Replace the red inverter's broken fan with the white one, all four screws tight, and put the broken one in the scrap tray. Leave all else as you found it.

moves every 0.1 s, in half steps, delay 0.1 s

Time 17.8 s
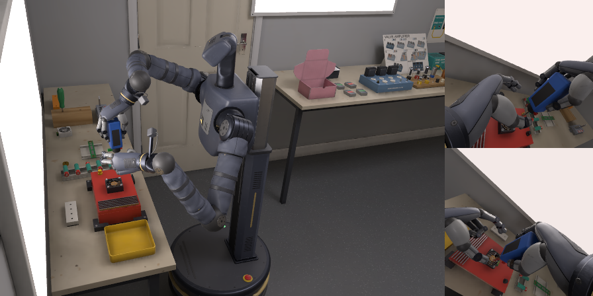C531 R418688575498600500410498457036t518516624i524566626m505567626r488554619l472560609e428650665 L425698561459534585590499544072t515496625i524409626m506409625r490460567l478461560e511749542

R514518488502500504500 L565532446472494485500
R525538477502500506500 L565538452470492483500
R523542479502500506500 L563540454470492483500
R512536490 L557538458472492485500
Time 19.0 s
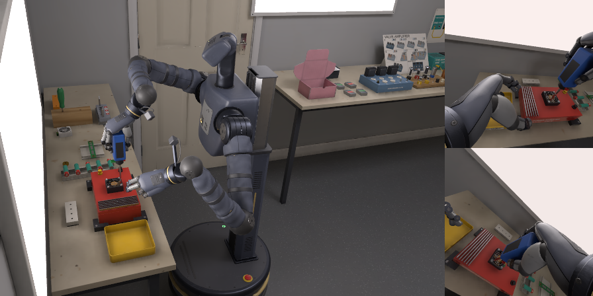C531 R422698570495600502410496457035t518516624i516566626m504566625r488553620l472560609e429654660 L448713541463569561585499552074t515498624i524409626m506409625r490460567l478461560e536744534

hold
R500496502t498541486 L500498502
hold
hold
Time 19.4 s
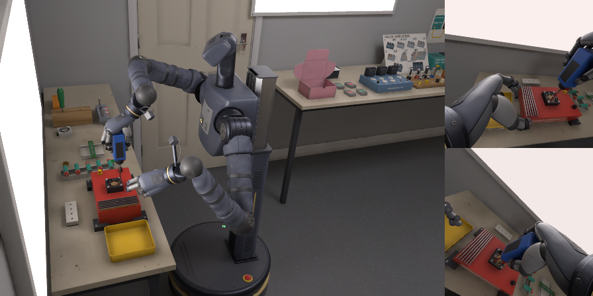C531 R422698570495600502410496457035t517516624i516566626m504566625r487554620l472560609e429654660 L448713541463569562585499552074t515498624i524409626m506409625r490460567l478461560e536744534

hold
R504498500t499541487r501501501
R504498498498500498500
R504498498
Rt498541487r500502501
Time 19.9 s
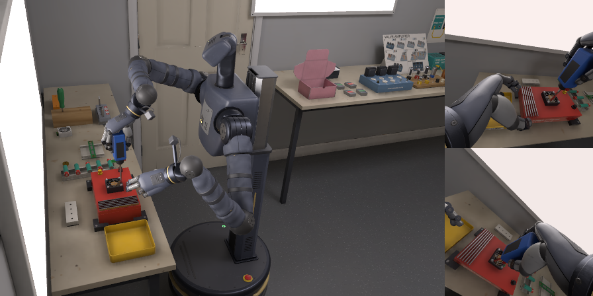C531 R423698570495600501410496457035t516516624i517566626m504566625r488554620l472560609e429654660 L448713541463569562585499552074t515498624i524409626m506409625r490460567l478461560e535744534

hold
hold
R500500500
R502506498
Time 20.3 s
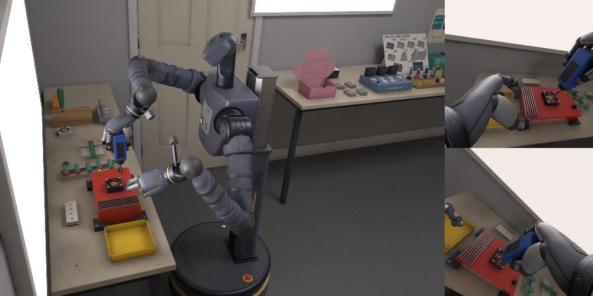C531 R423698570495600501410496457036t515516624i517566626m504566625r487554620l472560609e429654660 L448713541463569562585499552074t515498624i524409626m506409625r490460567l478461560e535744534

R502512498t498541486r501501500
R502512500
R502514500
R500516500t498541487i503473490r501498499
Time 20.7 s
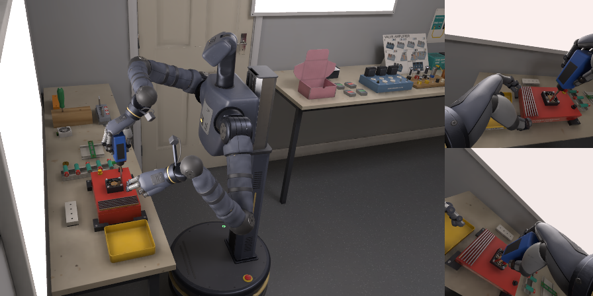C531 R423699570495600501410496457036t515516624i517566626m504566625r487555620l472560609e429655659 L448713541462569562585500552074t515498624i524409626m506409625r490460567l478461560e535744534

hold
hold
hold
hold
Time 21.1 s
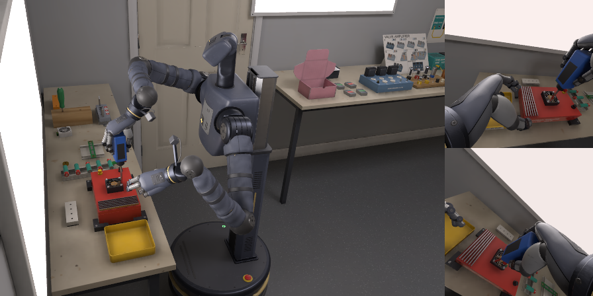C531 R423699569495600500410496457036t514516624i518566626m504567625r488555619l472560609e428655659 L449713541462569561585500552074t515498624i524409626m506409625r490460567l478461560e536744534

R498514500
R500514502
hold
hold
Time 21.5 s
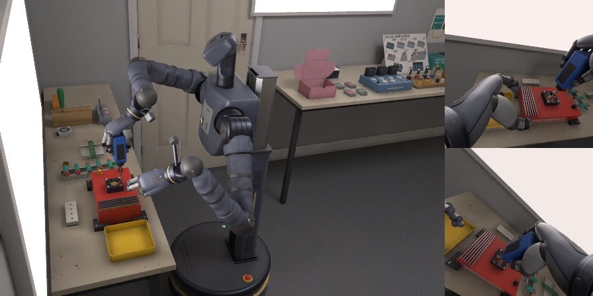C531 R423700569495600500410495457036t515516624i518566626m504567625r488554619l472560609e428655659 L449713541462569562585500552074t515498624i524409626m506409625r490460567l478461560e536744534

hold
hold
hold
hold
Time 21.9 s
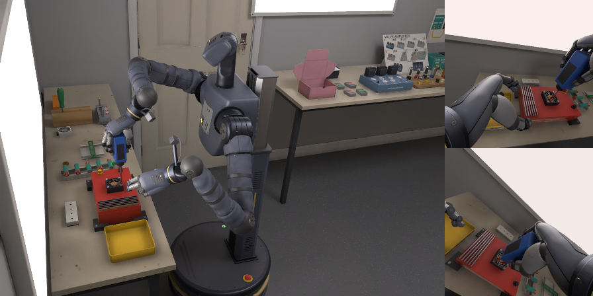C531 R423700569495600500410495457036t515516624i518566626m504567625r488554619l472560609e428655659 L449713541462569561585500552074t515498624i524409626m506409625r490460567l478461560e536744534

Rt497541487i502473489
hold
hold
hold
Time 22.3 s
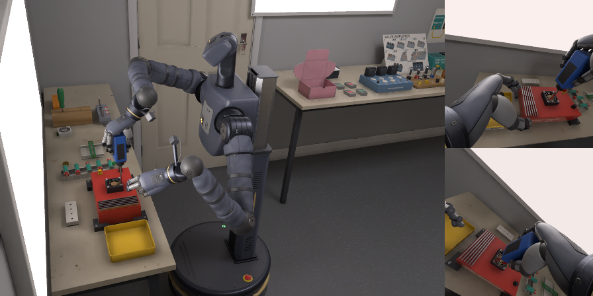C531 R423699569495600500410495457036t514516624i519566626m504567625r488555619l472560609e428655660 L449713541462569561585500552074t515498624i524409626m506409625r490460567l478461560e535744534

R500518502
hold
hold
R498516500
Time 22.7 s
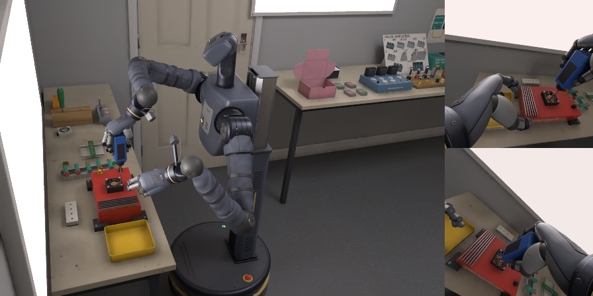C531 R423699569495600499410495457036t514516624i519566626m504567625r488555619l472560609e428655660 L449713541462569561585500552074t515498624i524409626m506409625r490460567l478461560e535744534

Rt505542485i501475490m500486495r500499500
R500518502
hold
hold
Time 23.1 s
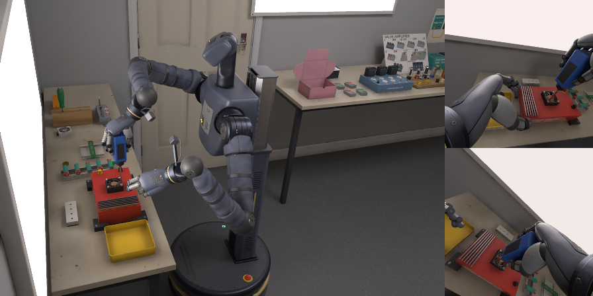C531 R423699570495600500410495457036t515516624i521566626m504567625r487555619l472560609e428655659 L449713541462569561585500552074t515498624i524409626m506409625r490460567l478461560e535744534

hold
hold
hold
Rt502541486i498474490
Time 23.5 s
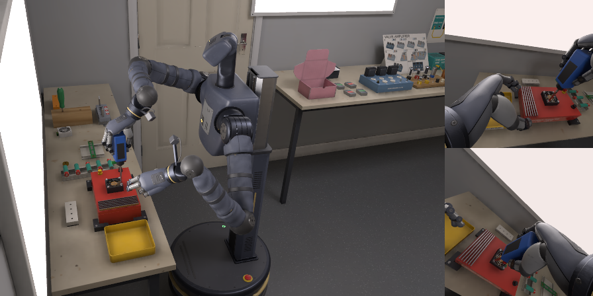C531 R423699570495600500410495457036t516517624i521567626m504567625r487555619l472560609e428655659 L449713541462569561585500552074t515498624i524409626m506409625r490460567l478461560e535744534

R500518500t503542486
hold
hold
R500516500
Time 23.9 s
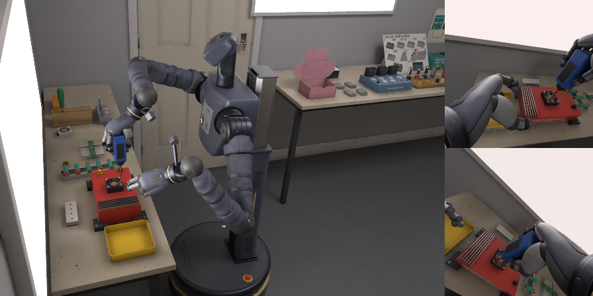C531 R423699570495600500410495457035t516517624i518567626m503567625r487554619l472560609e428655659 L449713541462569561585500552074t515498624i524409626m506409625r490460567l478461560e535744534

hold
hold
hold
R500504500
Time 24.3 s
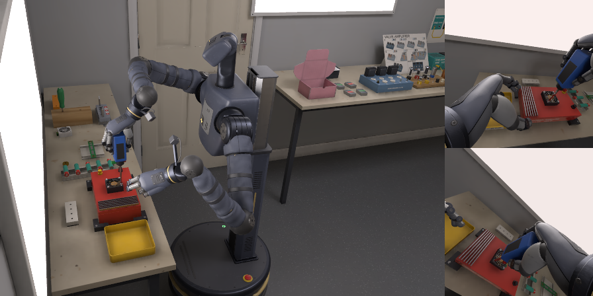C531 R423699570495600500410495457035t517517624i518567626m503567625r487554619l472560609e428655659 L449713541462569561585500552074t515498624i524409626m506409625r490460567l478461560e535744534

R500492500
R500480500t501541486i502473490r501500501
R498472502
R482478497
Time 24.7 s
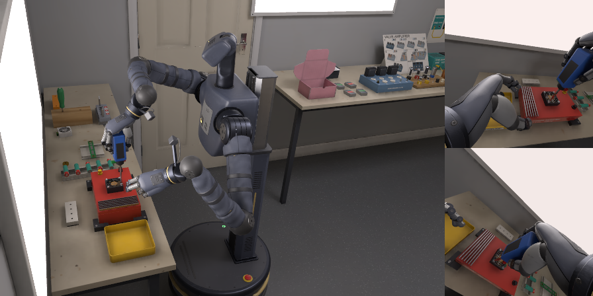C531 R423698569496600501410496457036t517517624i518567626m503567626r487554620l472560609e429654659 L448713541463569562585499552074t515498624i524409626m506409625r490460567l478461560e535744534

R462490487r500502501
R449500481
R451504481
R470510489 L500500500
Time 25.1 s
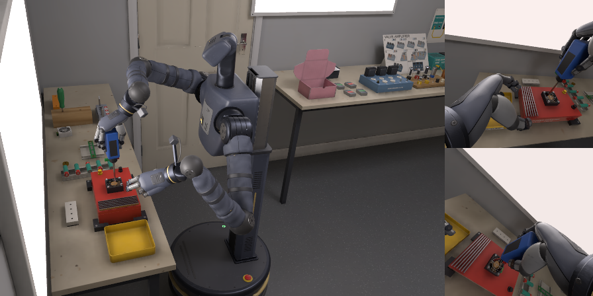C531 R416695567496600501410496457036t516517624i520567626m503567626r488555621l472560609e429655658 L448713541463569561585499552074t515498624i524409626m506409625r490460567l478461560e535744534

R490516496
hold
R500502502t501541486i500474490r500500499
hold
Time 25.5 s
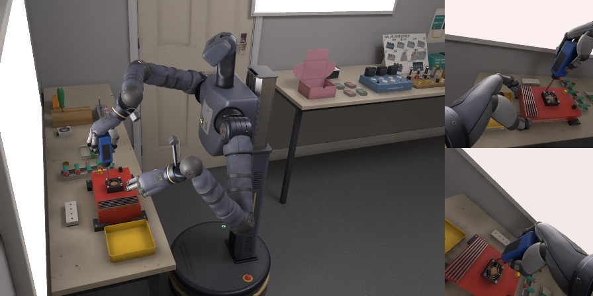C531 R412698566496600501410496457036t516517624i520567626m503568626r488555621l472560609e429657657 L448713541463569562585499552074t515498624i524409626m506409625r490460567l478461560e535744534

hold
Rr501497499
R500504500
R500510498
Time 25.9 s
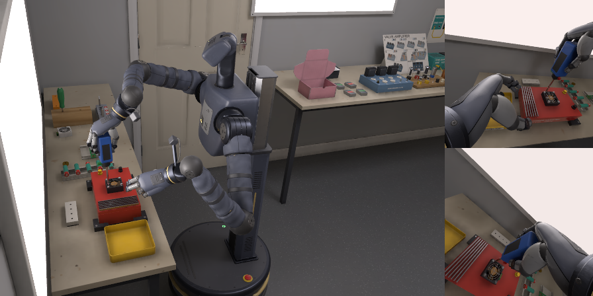C531 R411698566495600501410496457036t515517624i521567626m504568626r487556620l472560609e429657657 L448713541463569562585499552074t515498624i524409626m506409625r490460567l478461560e535744534

R500512498
R500512500500500498500
R500516500
hold
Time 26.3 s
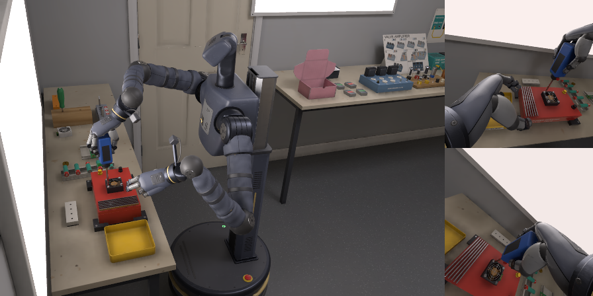C531 R411699565495600501410496457036t515517624i521567626m504568626r488555620l472560609e428658657 L448713541462569561585500552074t515498624i524409626m506409625r490460567l478461560e535744534

R500516500
R500514500
hold
R500516500
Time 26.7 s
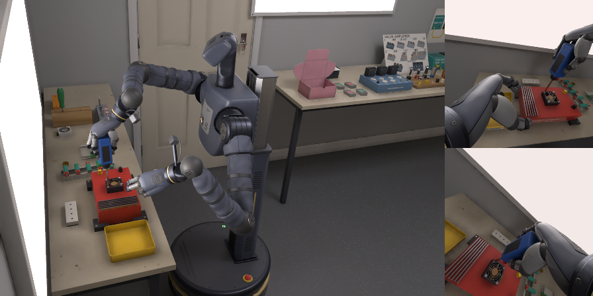C531 R411700565496600500410496457036t515517624i521567626m504568626r488555620l472560609e428659657 L448713541462569562585500552074t515498624i524409626m506409625r490460567l478461560e535744534

Rt503541486
hold
hold
hold
